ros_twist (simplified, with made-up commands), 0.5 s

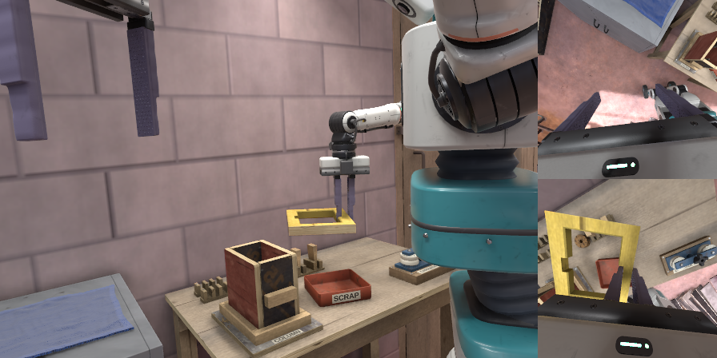R 316 -316 192, 2 0 -100, -93 -36 -2, 20. L 416 405 450, 0 0 -100, 0 -100 0, 128. Base. Camera 127 675 431, 38 -92 -12, -92 -37 -6

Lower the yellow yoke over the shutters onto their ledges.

right_twist: {linear: {x: 0.096, y: 0.212, z: 0.045}, angular: {x: 0.01, y: -0.02, z: 0.57}}
right_gripper: {position: 0.000}
left_twist: {linear: {x: 0.000, y: 0.000, z: 0.000}, angular: {x: 0.00, y: 0.00, z: 0.00}}
left_gripper: {position: 0.128}
cmd_vel: {linear: {x: 0.000, y: 0.000}, angular: {z: 0.000}}
